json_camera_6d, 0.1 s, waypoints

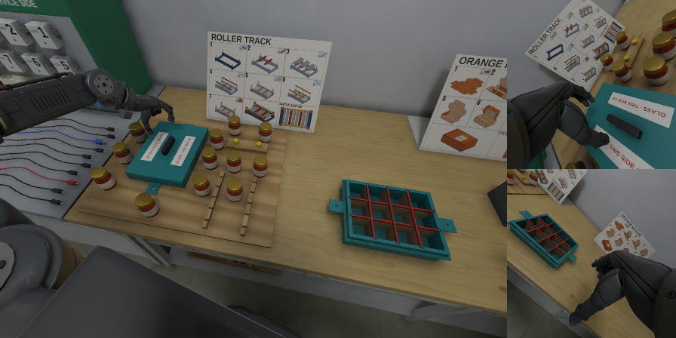R 507 177 295, 0 61 79, 14 -78 61, 81, tips 13 -10 103, 18 89 104, 3 90 105, -11 90 102, -24 88 86. L -283 -135 687, 2 60 80, -65 61 -44, 59, tips 13 -3 104, 20 -75 105, 5 -75 105, -9 -34 56, -18 -33 50. Base. Head 23 52. Camera 585, 0 -61 -79
{"right": {"position": [0.507, 0.177, 0.295], "rotation": [-0.990, -0.110, 0.087, 0.141, -0.783, 0.606], "gripper": 0.081, "thumb": [0.013, -0.010, 0.103], "index": [0.018, 0.089, 0.104], "middle": [0.003, 0.090, 0.105], "ring": [-0.011, 0.090, 0.102], "little": [-0.024, 0.088, 0.086]}, "left": {"position": [-0.283, -0.135, 0.687], "rotation": [0.757, 0.511, -0.409, -0.653, 0.613, -0.443], "gripper": 0.059, "thumb": [0.013, -0.003, 0.104], "index": [0.020, -0.075, 0.105], "middle": [0.005, -0.075, 0.105], "ring": [-0.009, -0.034, 0.056], "little": [-0.018, -0.033, 0.050]}, "base": [0.000, 0.000, 0.000], "head": [0.399, 0.909]}

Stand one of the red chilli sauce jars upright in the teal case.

{"right": {"position": [0.508, 0.177, 0.294], "rotation": [-0.990, -0.110, 0.090, 0.143, -0.784, 0.604], "gripper": 0.081, "thumb": [0.013, -0.010, 0.103], "index": [0.018, 0.089, 0.104], "middle": [0.003, 0.090, 0.105], "ring": [-0.011, 0.090, 0.102], "little": [-0.024, 0.088, 0.086]}, "left": {"position": [-0.388, -0.166, 0.721], "rotation": [0.884, 0.368, -0.290, -0.468, 0.704, -0.534], "gripper": 0.059, "thumb": [0.013, -0.003, 0.104], "index": [0.020, -0.076, 0.105], "middle": [0.005, -0.075, 0.105], "ring": [-0.009, -0.034, 0.055], "little": [-0.018, -0.033, 0.050]}, "base": [0.000, 0.001, 0.000], "head": [0.402, 0.909]}
